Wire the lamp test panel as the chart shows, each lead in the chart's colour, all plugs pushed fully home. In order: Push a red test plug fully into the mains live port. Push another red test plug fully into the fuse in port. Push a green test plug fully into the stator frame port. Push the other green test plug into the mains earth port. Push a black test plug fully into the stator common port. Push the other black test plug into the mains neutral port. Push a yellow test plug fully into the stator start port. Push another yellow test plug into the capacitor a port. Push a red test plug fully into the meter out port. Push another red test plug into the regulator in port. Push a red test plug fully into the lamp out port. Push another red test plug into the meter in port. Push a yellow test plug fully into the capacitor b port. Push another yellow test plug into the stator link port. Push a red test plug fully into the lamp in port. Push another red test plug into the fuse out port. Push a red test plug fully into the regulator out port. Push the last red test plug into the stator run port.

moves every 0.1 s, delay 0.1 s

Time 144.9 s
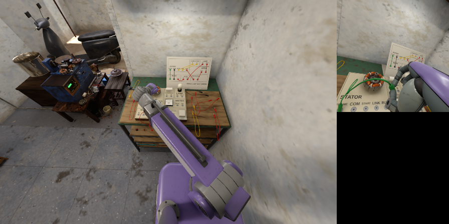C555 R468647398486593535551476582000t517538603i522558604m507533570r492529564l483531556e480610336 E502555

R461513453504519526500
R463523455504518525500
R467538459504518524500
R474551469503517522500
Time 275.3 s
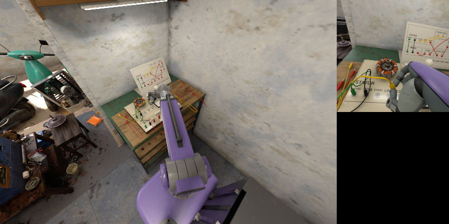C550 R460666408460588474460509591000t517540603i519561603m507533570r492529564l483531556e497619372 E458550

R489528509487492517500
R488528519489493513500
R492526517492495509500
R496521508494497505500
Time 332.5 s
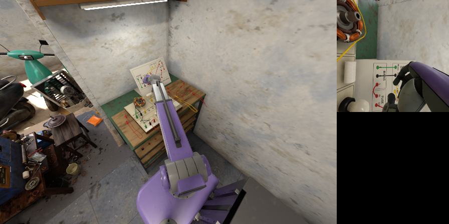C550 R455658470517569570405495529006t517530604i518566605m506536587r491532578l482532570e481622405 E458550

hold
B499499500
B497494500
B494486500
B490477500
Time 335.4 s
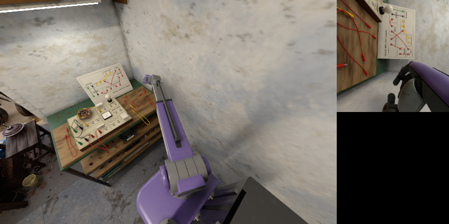C550 R458658471518569570405494531006t517530604i518566605m506536587r491532578l482532570e482622405 E458550

hold
hold
R497504503
R493509508
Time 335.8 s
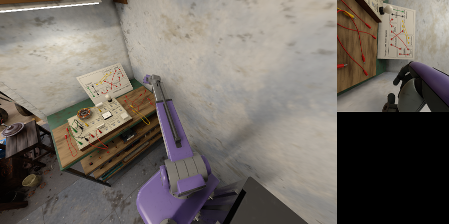C550 R457658471518569570405495530006t517530604i518566605m506536587r491532578l482532570e482622405 E458550

R487518516
R483525522
R477533529
R474539534
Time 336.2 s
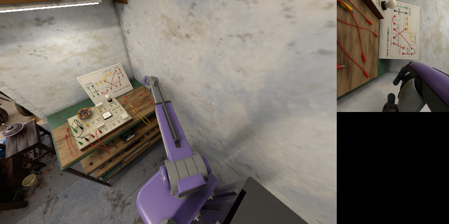C550 R452665477518569570405495530006t517530604i518566605m506536587r491532578l482532570e478628412 E458550

R471542536
R472541535
R475538530
R482533523500501500500
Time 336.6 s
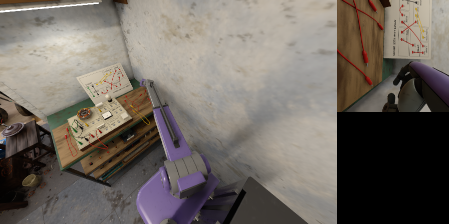C550 R440684492518570569405495530006t517530604i518566605m506536587r491532578l482532570e467642426 E458550

R490525512
R496519504
R500509500
R500502499
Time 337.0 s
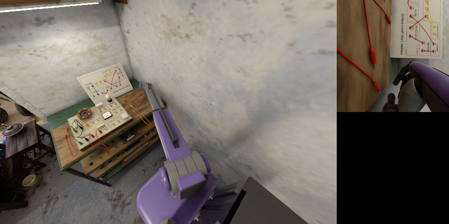C550 R436694497519570569405495531006t517530604i518566605m506536587r491532578l482532570e462652433 E458550

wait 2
R501499499
R501503499500499500500
R501509499500498500500
R502514499501497500500
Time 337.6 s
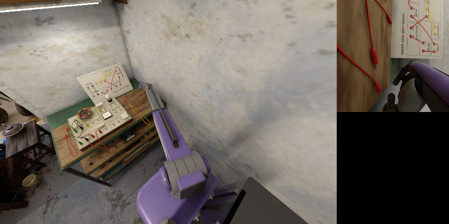C550 R436695497519570569405495531006t517530604i518566605m506536587r491532578l482532570e462654433 E458550

R501516499
R501514499500498500500
R500512499
R501509499
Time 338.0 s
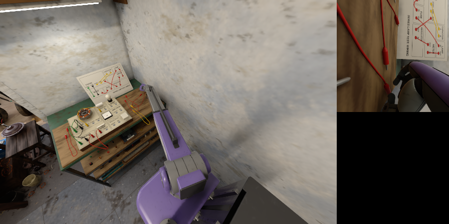C550 R436701497517569570404495528006t517530604i518566605m506536587r491532578l482532570e463659433 E458550

R501507499
R501503499
hold
R500502500t501501501i500498500
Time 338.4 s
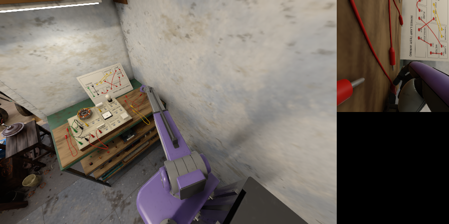C550 R436704497516569570404495527006t516530603i518566605m506536587r491532578l482532570e464662434 E458550

Rt501504500i500495499
hold
Rt502504500i501495499
Ri501495499
hold
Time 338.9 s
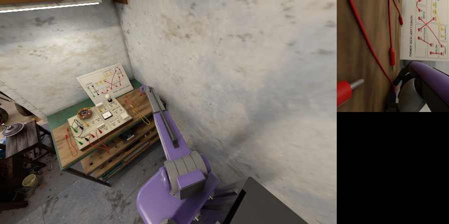C550 R436704497516569570404495527002t516533603i518565605m506536587r491532578l482532570e463662434 E458550

R501502500500500500500i501495499
Rt501502501i501495499
Ri501495499
Rt501503501i501495499
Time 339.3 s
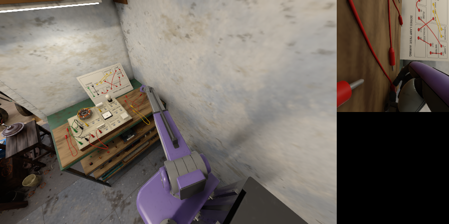C550 R436704497516569570404495527000t516535604i518563605m506536587r491532578l482532570e463662434 E458550

Rt501503500i501495498
hold
Rt501501500i501495499
Rt502501498i501496498
Rt502507496i502491495m500499497r500499496l501500498
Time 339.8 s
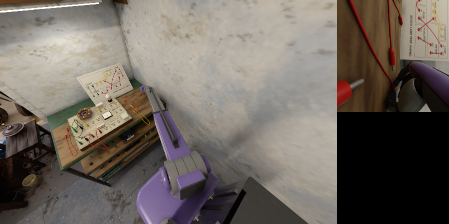C550 R436704497516569570404495527000t516537604i518561605m506536587r491532578l482532570e463662434 E458550

Rt502513492i503486491m500498496l501499496
Rt502513492i503485490m500498496r500499496l502499496
Rt502513493i503485491m500498496r500499496l502499496
Rt502513492m500498496r500499496l501500496
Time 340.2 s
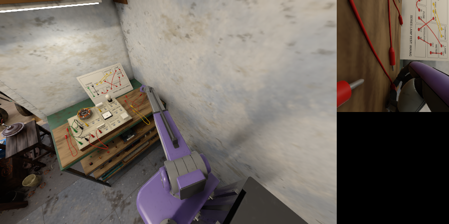C550 R436704497516569570404495527000t517538603i519559603m506534583r491531575l483531566e463662434 E458550

Rt502513492m500499496r500499496l501499496
R501502499m500499496r500499496l501499496
Rm500499496r500499496l501500496
R501499499i503486491m500499496r500499496
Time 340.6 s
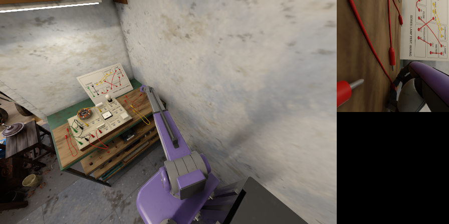C550 R436704497516569570404495527000t517539603i519559603m506533578r492529570l484530560e463662434 E458550

R501493499t502512493i502486492m501499496r500499496
R499484494499500502500t502511493i503487492m500500496r500500496l500500498
R494473486497501505500t502510494i502489494m500500497r500500496
R487471472493503509500t501505497i500494497m500500497r500500496
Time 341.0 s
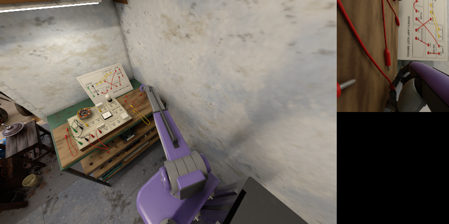C550 R436700496515571569404493528000t517538603i520558603m507532573r492529567l484531557e464659433 E458550

R481475459488505515500t501504498i500495498m500500497
R478481453483507519500t501504497i497495497m500501498
R479485453481508521500t501506496i499494496
R479487456480508520500t502507496i501493496
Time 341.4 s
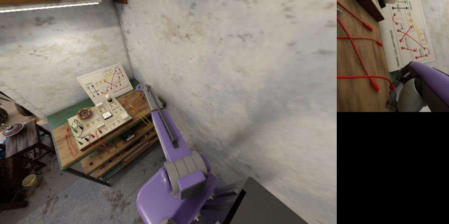C550 R428692480504584555409480537000t517537603i519559604m507532570r492528565l483530556e462650423 E458550

R480488459479508519500t502509495i502492495
R482489461478509518500t502510494i502491494
R483490462477509518500t501511493i501489493
R482490462477509517500
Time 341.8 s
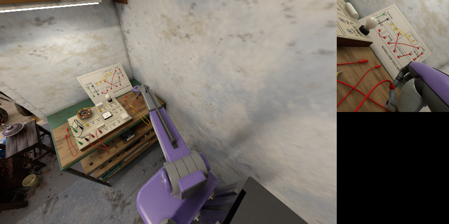C550 R419688462486594529422471555000t518538603i519558603m507533570r492528565l483530556e460644413 E458550

R482489463477509516500t501513493i502488494
R483489462477510515500
R483489462476510514500
R482489461476510513500
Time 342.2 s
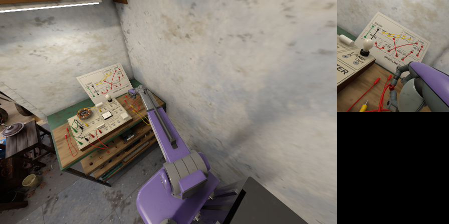C550 R411684446467594502437476574000t516538603i524557604m507533570r492528565l483530556e459641405 E458550

R481489460475511512500
R480489456475511511500t505513492i496489492
R477488452474511510500
R477490452476510508500
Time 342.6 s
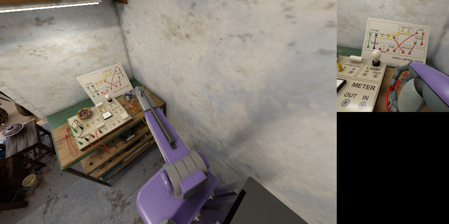C550 R402679428450584477452495588000t515538604i524557604m507533570r492528565l483531556e455638396 E458550

R478495454480509507500
R484504465485507505500
R492513481491504503500
R498515495
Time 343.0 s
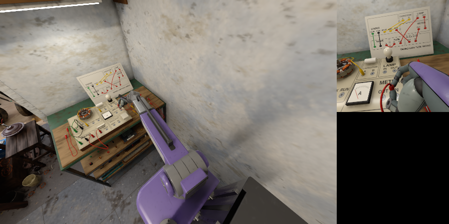C550 R394678413441572465462513592000t516538604i522557604m507533570r492528565l483530556e450637384 E458550

R501508500499500500500t504509494i498492494
R501501500t504506496i498495496r500500498
Ri499495497
Ri501496498
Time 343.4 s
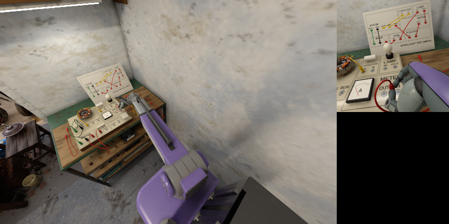C550 R394682411440571463463516591000t519537604i519558604m507533570r492528565l483530556e450641384 E458550

hold
R500500500
R493501498502500501500
R486503496504500502500
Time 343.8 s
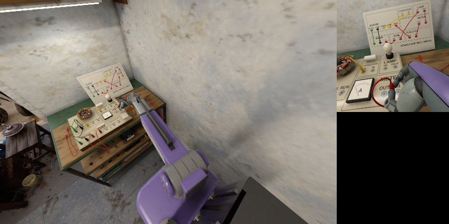C550 R393682411440571463463516591000t520537604i519559604m507533570r492528564l483530556e450641384 E458550

R482505494506500503500
R482508495507500503500
R486508496506500503500t500506496r500501498
R491508497
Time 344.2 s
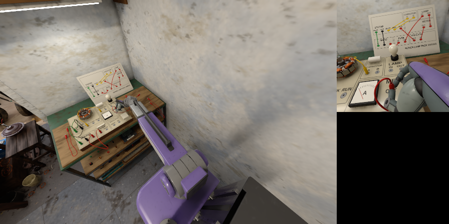C550 R387684410438571468462508592000t520537604i519559604m507533570r492528564l483530556e445644380 E458550

R496507498
R499505499
R501503500
R501502500
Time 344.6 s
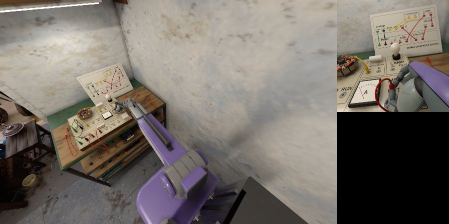C550 R384688409437571470462505592000t519537604i519559604m507533570r492529564l483530556e443648379 E458550

R501502500
hold
R501501499
hold
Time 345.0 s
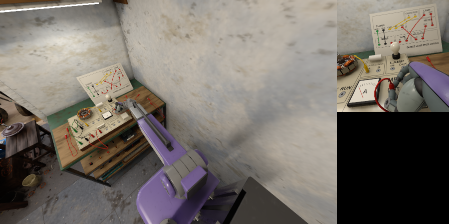C550 R384689409437571470462505592000t519537603i519559604m507533570r492529564l483530556e443649379 E458550

hold
Rt500506497i501495497
hold
hold
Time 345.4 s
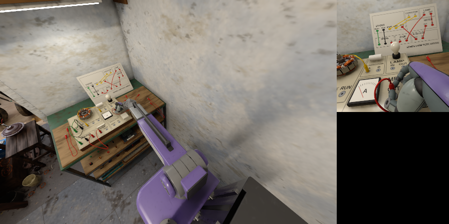C550 R384689409437571470462505592000t519537604i519559604m507533570r492529564l483530556e443649379 E458550

hold
R501500500t500508496i501494497
R501501500
R501502500i501493497
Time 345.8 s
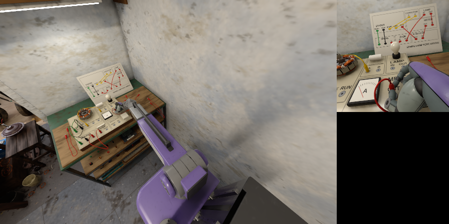C550 R384689409437571470462505592000t518537604i519558604m507533570r492529564l483530556e443649379 E458550

hold
Rt500510495i501492496
R501501500t501511493i502491494
Rt501513492i502489493
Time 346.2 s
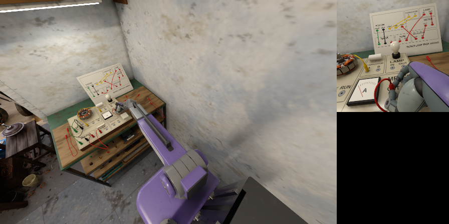C550 R384689409437571470462505592000t518537604i519558604m507533570r492529564l483530556e443649379 E458550

Rt501515491i502488492
R500501500t501516490i501487491
Ri501486491
R500502500t501517489
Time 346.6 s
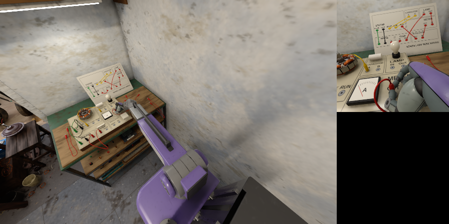C550 R384690409437571470462505592000t518537604i519557603m507533570r492529564l483530556e443650379 E458550

Ri503487492
hold
R500502501
hold
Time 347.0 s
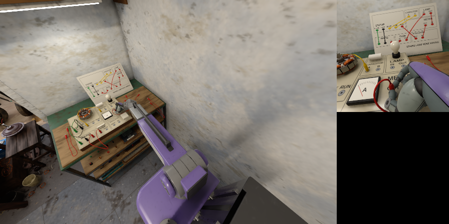C550 R384690409436571470462505592000t518537604i519557603m507533570r492529564l483530556e443650379 E458550

hold
R500502500
hold
hold
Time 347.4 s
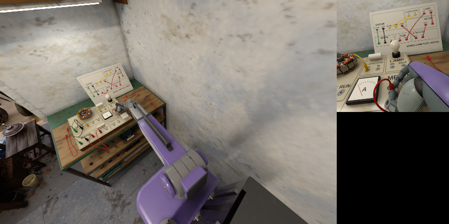C550 R384691409437571470462505592000t518537604i519557603m507533570r492529564l483530556e443650379 E458550

hold
R501501500
hold
hold
R500502501
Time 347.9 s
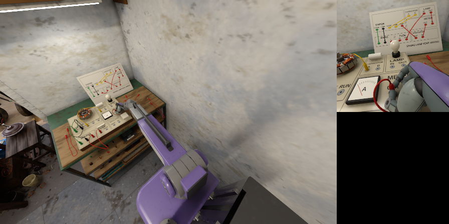C550 R384691409437571470462505592000t518537604i519557603m507533570r492529564l483530556e443650379 E458550

hold
hold
R500502500
hold
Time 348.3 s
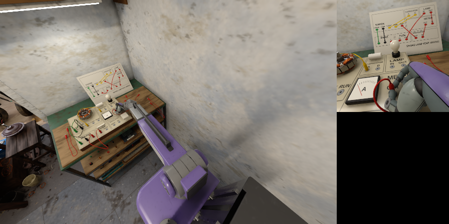C550 R384691409437571470462505592000t518537604i519557603m507533570r492529564l483530556e443651380 E458550

Rt501517487
hold
hold
R500502500
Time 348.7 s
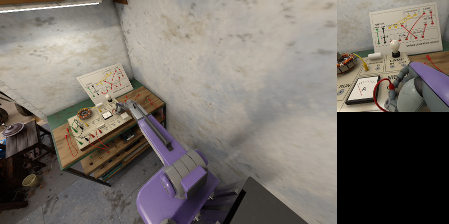C550 R384691409436571470462505592000t519537604i519557603m507533570r492529564l483530556e443651380 E458550

R500503500
hold
R500503500
R500504500
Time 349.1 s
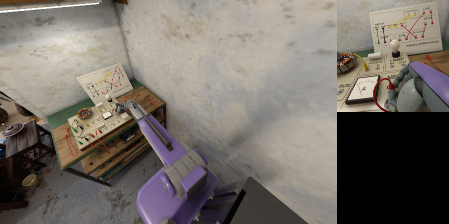C550 R384691409436571470462505592000t519537604i519557603m507533570r492529564l483530556e443651380 E458550

hold
R500504500
R500504500
Rt499517488i503488493
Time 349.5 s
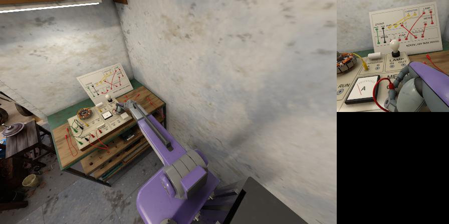C550 R384691409436571470462505592000t519537604i519557603m507533570r492529564l483530556e443651380 E458550

hold
hold
R499502500
R499500500t500513491i502491495
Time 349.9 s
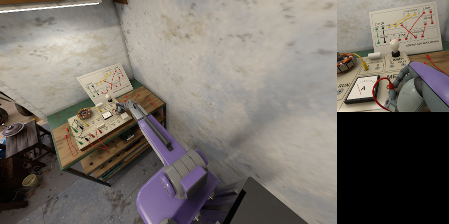C550 R384692409436571470462505592000t518537604i519557603m507533570r492529564l483530556e443651380 E458550

Rt500505497i501497498r500500499
R500500500t500499500i500501500r500500501l500500501
Rr499500500l499500500
Rt500499500r500500499l500500499
Rt500498500i499501500r500500499l501500500
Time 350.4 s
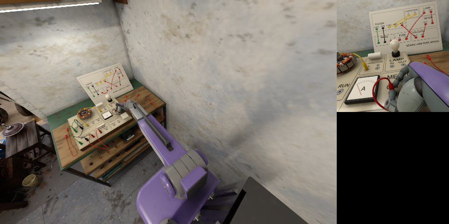C550 R384692409437571470462505592000t518536604i519558603m507533570r492529564l483530556e443651379 E458550

Rt500496501i499503501l501500500
Rt500493502i499507502m500500504r500500503l500501504
Rt500496501m500501505l500500505
Rt499499499i499503501m500502511r499501509l499501510
Rm500501506r499501506l500500506
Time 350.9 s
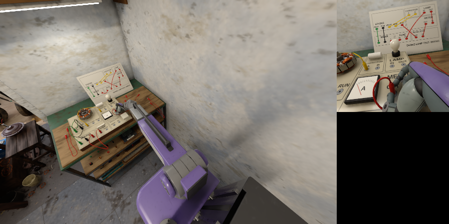C550 R384692409437571470462505592003t518530605i518564605m507533573r492529566l483531558e443651379 E458550

Ri500499500m500501504l500501508
Rm500501503r500501503l500501506
Rr500501503l500501506
Rm500501503r500501503l500501502
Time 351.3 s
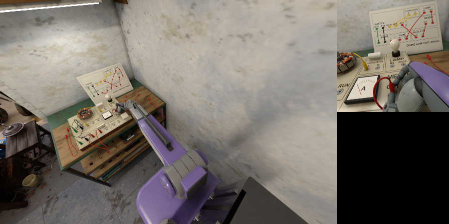C550 R384692409437571470462505592003t517531604i518565605m507534580r492530574l482531567e443651379 E458550

Rm499501503r500501502l500501503
Rm499501503
Rm500501503l500501502
Rm500501503
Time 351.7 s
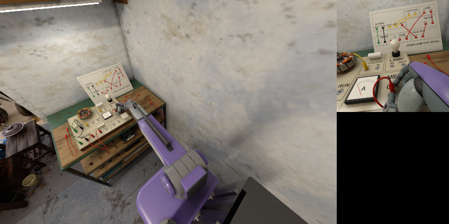C550 R384692409437571470462505592003t517531604i518564605m506535584r492532578l482532570e443651379 E458550

Rl501501501
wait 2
R501496500501500502500
R500492500502501505500
R500489500502501506500
R500490500501500505500
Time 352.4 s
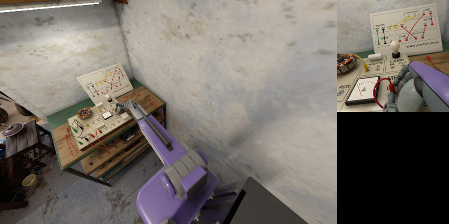C550 R384690409435570471462503593004t517531604i518564605m506536586r492532578l482533571e444651379 E458550

R500493500501500504500l500500499
Rl500500499
Rl501500500
Rt500502500i500498499l500500501
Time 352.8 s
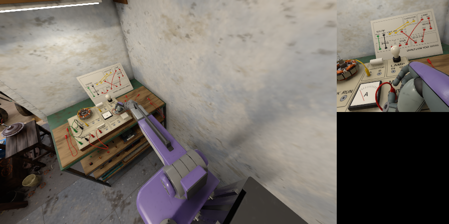C550 R383688409431567473463500593004t517531604i518564605m506536586r492532578l482532570e445651378 E458550

Rt500505500i501495499
hold
Ri501495499
Ri500495499
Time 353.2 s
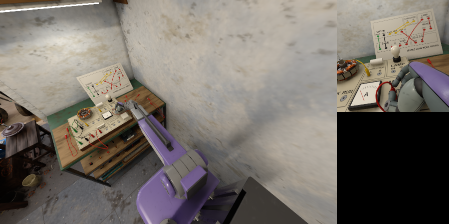C550 R383688409431567473463500593000t517535604i519560604m506536586r492532578l481532571e445651378 E458550

Rt500496500i500495499
Rt500501498i500497498l501500499
Rt501510494i502492494m500499496r500499496l501499497
Rt502516492i503488491m500498496l502499496
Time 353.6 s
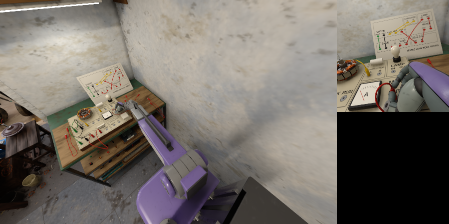C550 R383688409431567473463500593000t517534604i519556603m506536586r492532578l482532570e445651378 E458550

Rt502514492m500498496r500499496l502499496
Rt501516490i503486490m500498496r500499496l502500496
Rt501517489i503485490m500498496r500499496l501499496
Rm500499496r500499496l501499496
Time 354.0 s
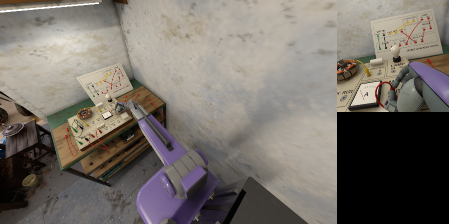C550 R383688409431567472463500593000t519536605i519556603m506534581r492530573l483531565e445651378 E458550

Rt501518487i504484489m500499496r500499496l501499496
Rt500519486i503484488m500499496r500499496l501500497
Rm500499496r500499496l501500497
Rm500499496r499499496
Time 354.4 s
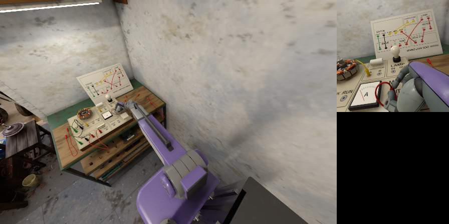C550 R383688409431567472463500593000t519536605i519555603m507533577r492529569l484530560e445651378 E458550

R500500500m500500496r499500496l500501498
R500501500
R500502500
R500503500t500519485m500500498r500500497
R500504500
R500505500
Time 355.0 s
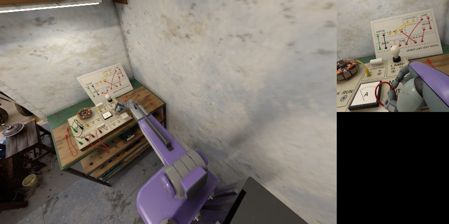C550 R383688409431567473463500593000t519536605i520555603m507532571r492529565l483531557e445651378 E458550

R500506500
hold
R500506500
R500506500
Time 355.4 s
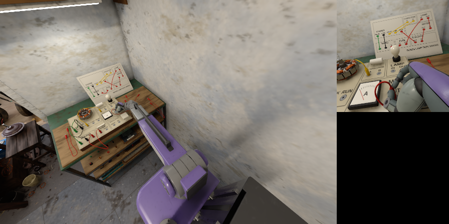C550 R383688410431567473463500593000t520536605i520555603m507532570r492529564l483531557e445652379 E458550

R499507500
R499508500i503485490
R499508500
R500507500
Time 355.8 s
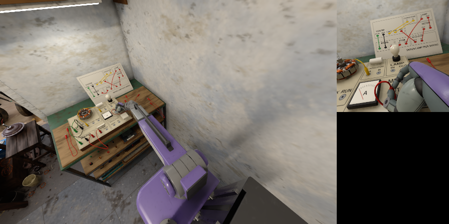C550 R383689410431567473463500593000t521536605i520555603m507532570r492529564l483531557e445653379 E458550

hold
hold
Rt498519484
hold
hold
